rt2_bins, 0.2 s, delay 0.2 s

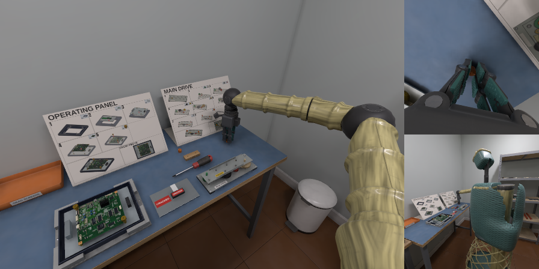R 823 -423 27, -1 0 -100, 61 -79 -1, 14. Base. Head -20 35. Camera 133 -30 607, 77 -27 -58, -33 -94 0

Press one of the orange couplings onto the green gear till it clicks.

0 125 130 158 128 128 128 255 128 128 128 128 128
